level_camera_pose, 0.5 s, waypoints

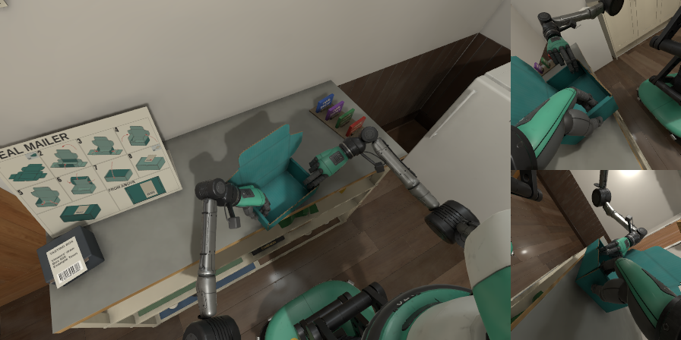R 200 736 424, -44 90 2, -69 -33 -64, 10, tips 15 53 122, 24 78 125, 6 77 125, -10 43 56, -22 42 51. L 4 740 294, 8 99 -14, -90 1 -44, 4, tips 17 -46 123, 23 -66 124, 7 -63 123, -11 -44 55, -22 -42 51. Base. Camera 1578, 0 85 53, 100 0 0
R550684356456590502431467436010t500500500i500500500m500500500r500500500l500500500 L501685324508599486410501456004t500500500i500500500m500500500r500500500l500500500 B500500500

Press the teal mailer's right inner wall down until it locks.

R551683357472595514427488433000t503516492i499483497m500482494r500500501 L500687323508598484411500455000t500474487i499514496m499513494r500500501l501500500
